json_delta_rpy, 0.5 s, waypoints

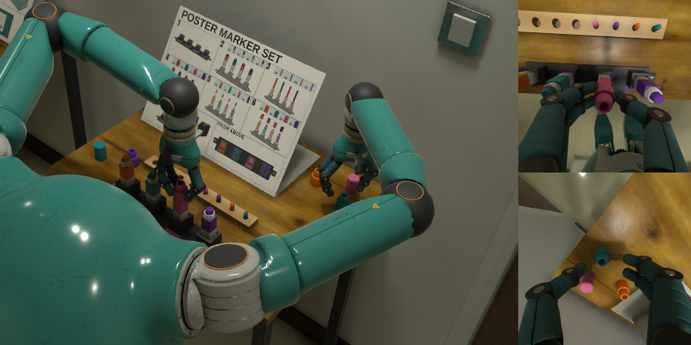R 620 -235 72, 0 1 -100, -58 82 0, 51, tips 0 -35 145, 12 34 146, -12 34 147. L 384 35 115, 1 0 -100, -17 -98 0, 21, tips 0 20 145, 12 -18 146, -12 -17 147. Base. Camera -436 -502 1069, 67 30 -67, 47 -88 7

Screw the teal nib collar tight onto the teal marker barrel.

{"right": {"position": {"x": 0.0, "y": 0.1, "z": 0.1}, "thumb": {"thumb_x": 0.0, "thumb_y": -0.1, "thumb_z": 0.0}, "index": {"index_x": 0.0, "index_y": 0.1, "index_z": -0.1}, "middle": {"middle_x": 0.0, "middle_y": 0.1, "middle_z": -0.1}}, "left": {"position": {"x": -1.7, "y": 0.6, "z": -0.3}, "rotation": {"roll": 0.2, "pitch": 0.1, "yaw": -49.4}, "grip": 0.04, "thumb": {"thumb_x": 0.0, "thumb_y": -12.4, "thumb_z": -4.1}, "index": {"index_x": 0.0, "index_y": 8.8, "index_z": -2.9}, "middle": {"middle_x": 0.0, "middle_y": 10.8, "middle_z": -3.1}}, "base": {"forward": -0.2, "left": -0.1, "turn_left": 0.0}}
